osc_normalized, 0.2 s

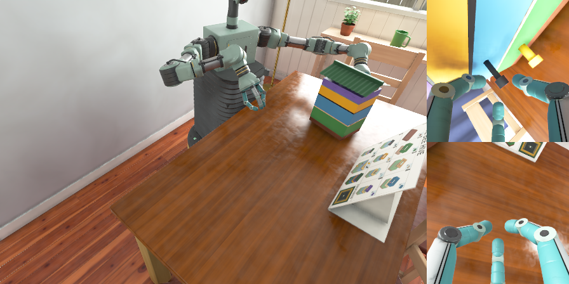R 558 -202 183, 66 17 -73, 16 -98 -8, 23, tips 0 -18 146, 17 10 146, -17 10 146. L 678 345 149, 61 -52 -60, -62 16 -77, 44, tips 0 32 147, 24 -14 146, -27 -15 146. Base. Camera 1231 -863 807, -62 40 -68, 52 86 3

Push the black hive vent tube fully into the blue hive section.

[0.084, 0.202, -0.034, 0.192, 0.082, -0.063, 0.80, 0.000, 0.018, 0.000, -0.014, -0.007, 0.000, 0.014, -0.007, 0.000, -0.001, 0.068, -0.028, -0.152, -0.050, -0.064, 0.40, 0.000, 0.000, 0.000, 0.000, 0.000, 0.000, 0.008, 0.000, 0.004, 0.000, 0.000, 0.000]
